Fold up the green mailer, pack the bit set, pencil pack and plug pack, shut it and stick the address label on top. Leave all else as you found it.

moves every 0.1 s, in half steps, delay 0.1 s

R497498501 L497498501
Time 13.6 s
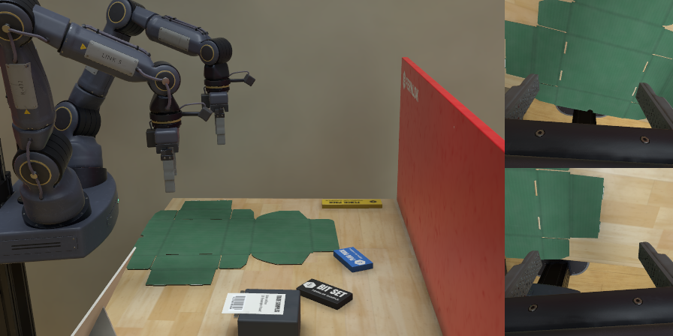C516 R452601566500600500510500401110e384507549 L476596643500600500509500400110e412514682

B495498498
B484493492
B470486486
B459481481
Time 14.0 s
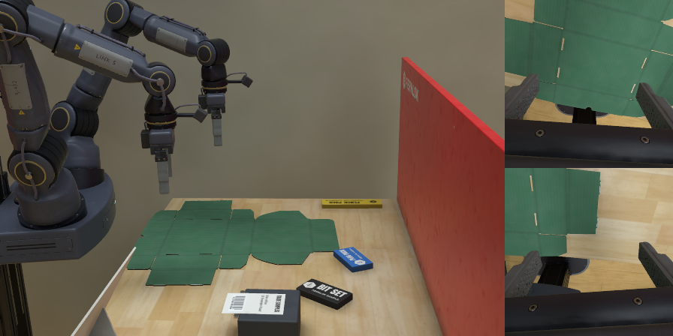C516 R445601561500600499508499400110e375507544 L470596637499600500507500400110e406514678

B454480478
B457481479
B465484484
B478490490
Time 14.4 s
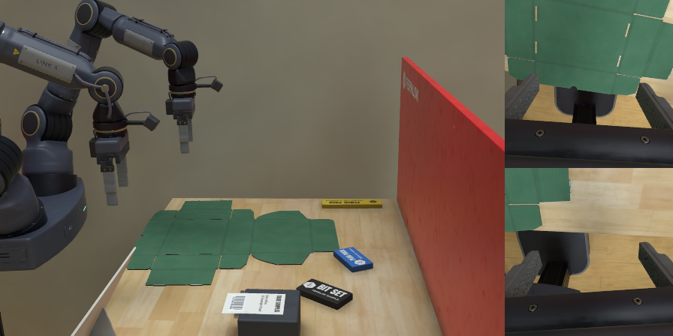C516 R422601545501600500502500400110e354507534 L452595620500600500501500400110e392514665

hold
R504500506 L504502506
hold
hold
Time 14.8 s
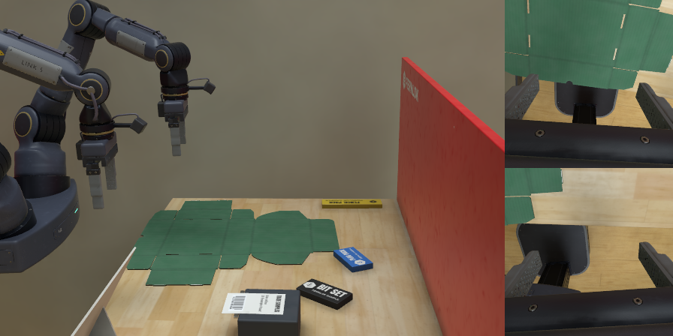C516 R421601545500600500501500400110e351507533 L451596619500600500501500400110e391514664

hold
hold
hold
hold
R497500501 L497500501
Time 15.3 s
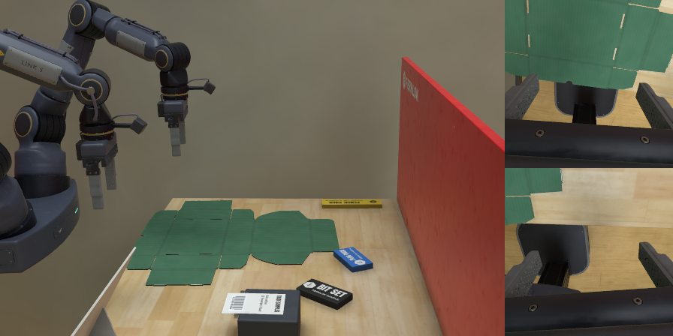C516 R421601544500600500501500400110e351507533 L451596618500600500501500400110e391514664

R497508501e500510500 L497508501e500512500
R497522501e500526500 L497522501e500526500
R499536502e502538501 L499536502e500538500
R499546502e504542500 L499546502e503544499
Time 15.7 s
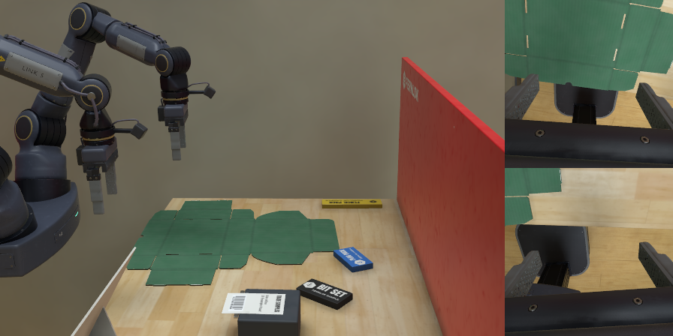C516 R421606544500600500501500400110e351512533 L451601618500600500501500400110e391519663

R499550502e507542499 L497552501e503544499
R497546501e503542499 L497546501e503542499
R497542501e503542499 L497542501e503542499
R497536501e500540500 L497536501e500540500
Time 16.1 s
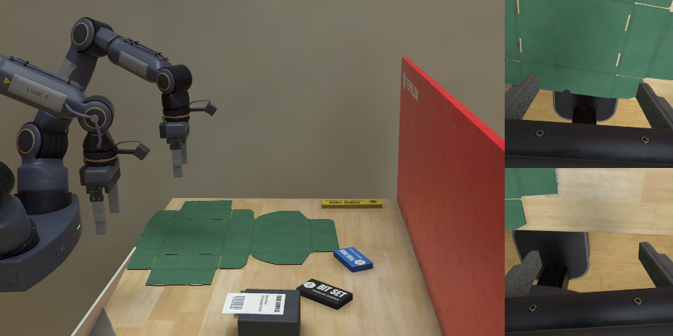C516 R421617544500600500501500400110e352521533 L451611618500600500501500400110e391529663

R497540501e500542500 L497540501e500542500
R499542502e502542501 L499542502e500544500
R499540502e503542499 L499540502e502542501
R499536502e500540500 L499538502e500540500
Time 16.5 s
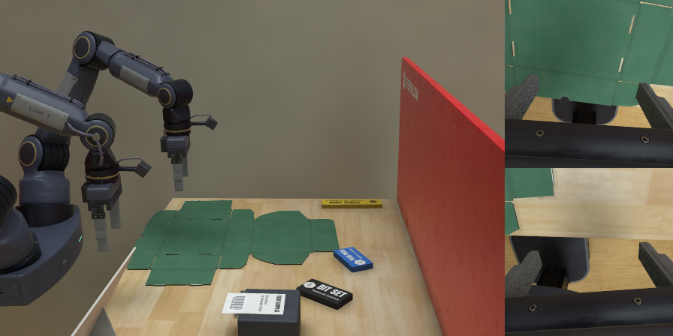C516 R421626544500600500502500400110e352531533 L451621618500600500501500400110e391538663

R497536501e500540500 L497536501e500540500
R497534501e498540499 L497534501e500540500
R497528501e496540500 L497526501e497540501
R499512502e496524500 L497512501e497524501
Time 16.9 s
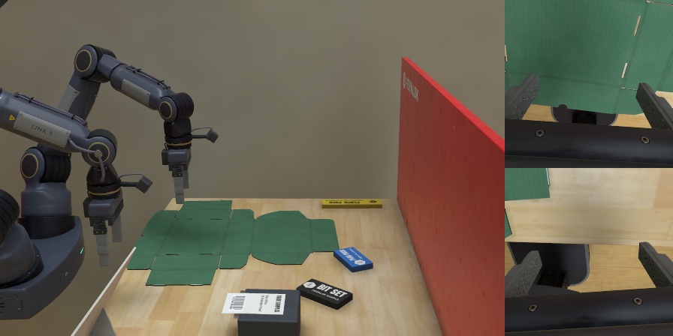C516 R421634544500600500501500400110e351539533 L451628618500600500501500400110e391546664

hold
hold
hold
hold
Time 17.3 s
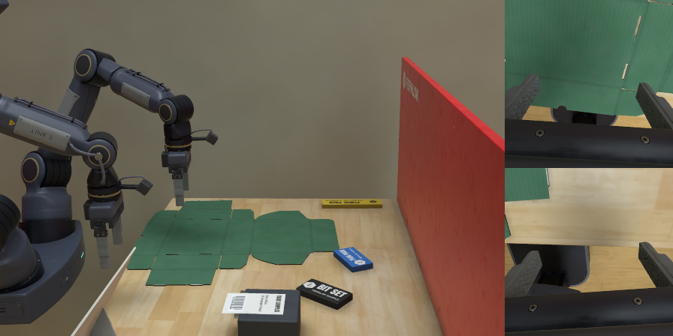C516 R421634544500600500501500400110e351540533 L450629618500600500501500400110e391547664

R522510537506480492460 L481512513499500493460
R546520575513460486460 L461526526499502484460
R555524593516452485460 L452530530500502482460
R557524594517450484500 L451528528500502482460
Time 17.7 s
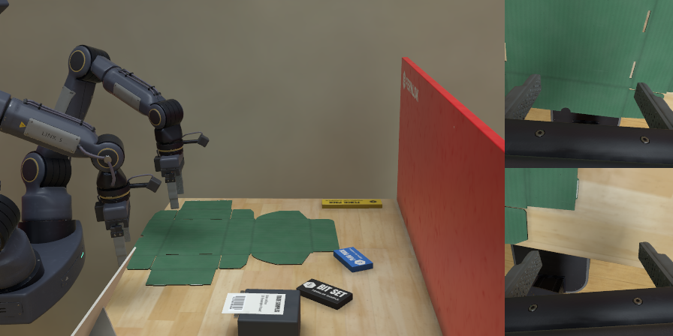C516 R429638557506599508525506403104e359541532 L444633623509600500500500400091e383543668

R556524591516450481460 L453528529500502482460
R555522593516452481460 L452528530500502482460
R555522593518452482460 L453528529500502482460
R555522593518450482500 L451528528500502482460
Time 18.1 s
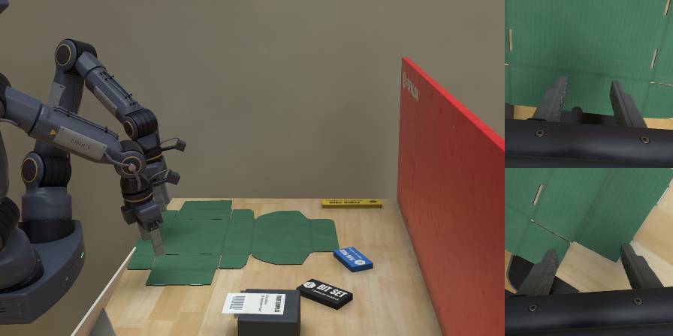C516 R441643577513596524559512420070e374545533 L434640629522597499498500400034e373540674

R554522590517450484500 L453528529499502484466
R552520589517452484500 L454526527499502484500
R553522592518452482500 L453528529500502482500
R552522591518452482500 L453528529502502483500
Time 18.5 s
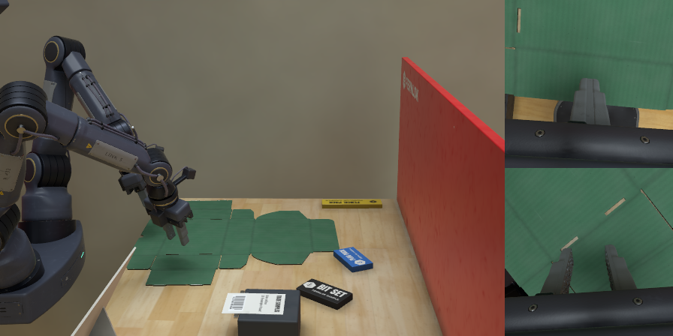C516 R453648597512591540585511449036e392554533 L424646635535594498496499400000e364538678

R552522591517452484500 L453528529502502483500
R552522589515452483500 L453528529500502482500
R544520579515456483500 L462530524499502484500
R536522568514460485500 L471534519500500487500
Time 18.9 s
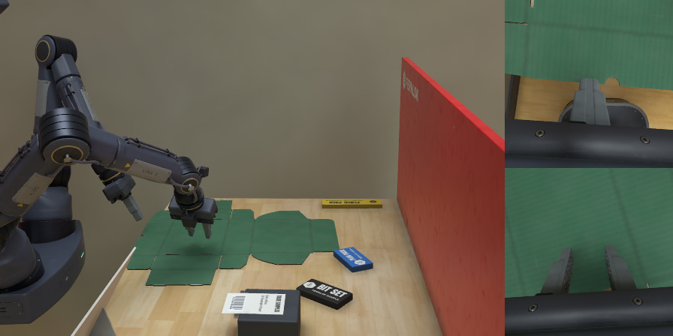C516 R464654617505584554599503487036e409569535 L414653641548588497494500400000e359537679

R525526545510474489500 L483542512500500491500
R512530521 L495550506
R502530505 L503554504
R500528500 L506550501
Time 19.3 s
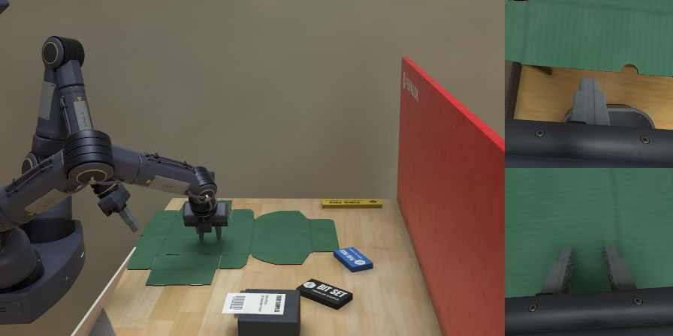C516 R467658622503582557600499495035e416577537 L413663643550586497495500400000e372539668

R498526499 L505534498
hold
hold
hold
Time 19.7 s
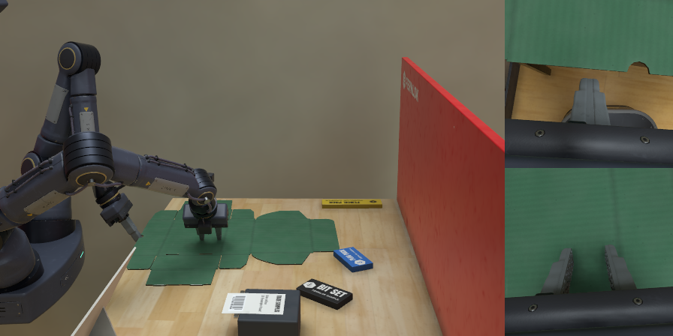C516 R467659622504581558600499495035e416577537 L414667642550586497495500400000e380542665

hold
L516496499
L528490498
L522478500
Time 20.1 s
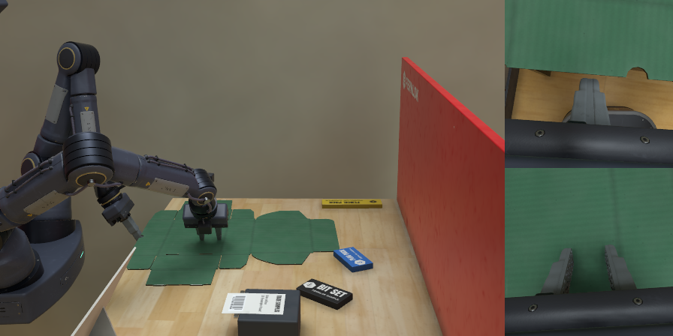C516 R467659622504581558600499495035e416577537 L417666642550586497495500400000e379541666

L511464501
L513452500
L522448500
L535448497500500500500
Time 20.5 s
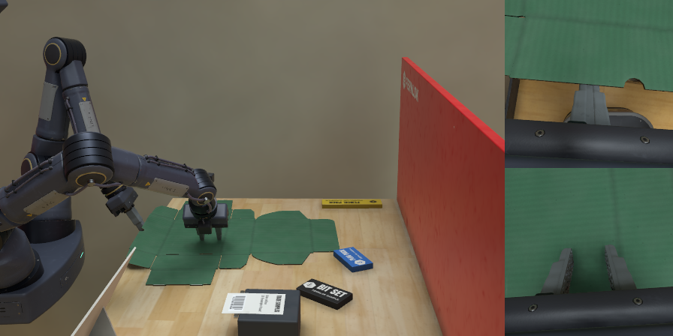C516 R467658622504581558600499494035e416577537 L419658642550587497495500400000e366538671

L546450496501500503500
L558456495501500507500
L562466496500500513500
L564482495499500515500
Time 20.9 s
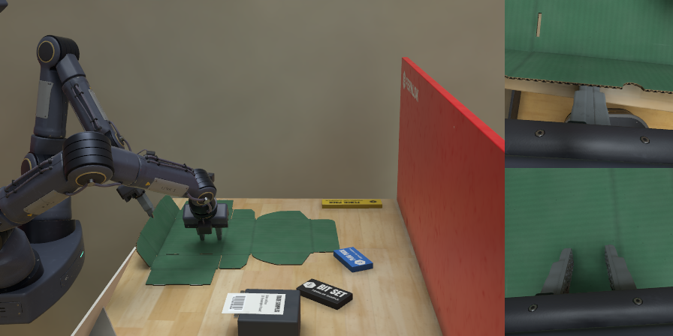C516 R467658622504581558600499494035e416577537 L431648641543590498495500400000e364538676

L564498495499502515500
L566514496500502513500
L559528497500500509500
L547536498
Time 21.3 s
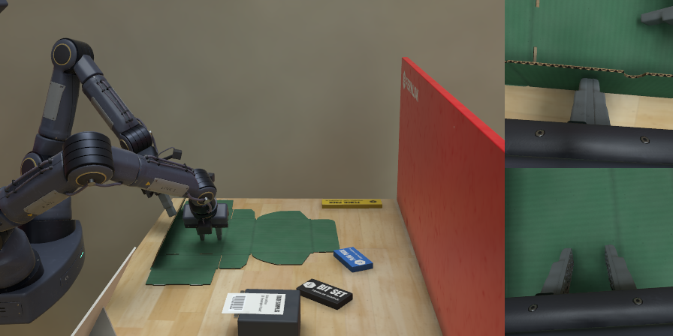C516 R467658622504581558600499494035e416577537 L443651640535594498494500400000e377541673

L533538500
L522532504500500500500
L516530508
L515528510
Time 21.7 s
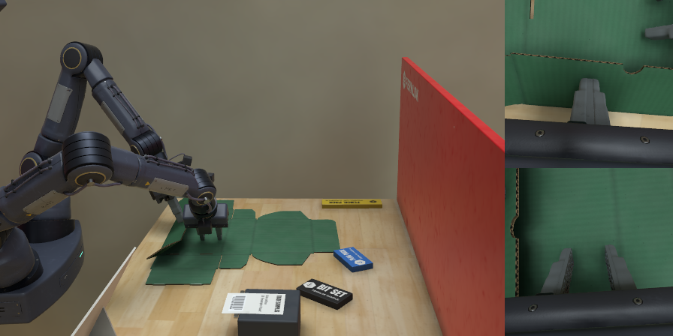C516 R468658622505581558600499494035e416578537 L446654640535594497494499400000e381542671

L514526513
hold
L512522517
hold
